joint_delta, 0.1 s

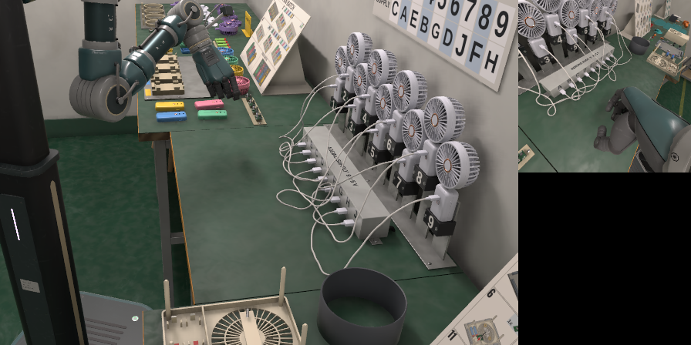R joints -17 -1 18 129 -33 -109 117, 271 -368 963, 34 -19 -92, -73 -67 -13, 17, tips 17 24 107, 17 70 108, 6 43 74, -10 41 66, -22 39 59. Torso joints 877. Base. Camera -937 -695 1470, 85 17 -51, 22 -97 4

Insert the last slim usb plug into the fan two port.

done
